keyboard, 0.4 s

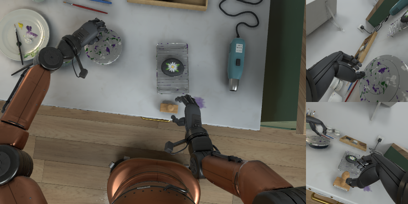R 77 816 51, -44 86 26, 29 -14 95, 43, tips 13 11 104, 18 67 105, 3 67 105, -10 68 102. L -168 853 306, 29 90 32, -60 43 -67, 14, tips 13 -26 104, 18 -53 105, 4 -52 105, -11 -53 102. Camera 922, 0 100 9, 100 0 0

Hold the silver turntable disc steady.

L> a46 f4 s48 e1
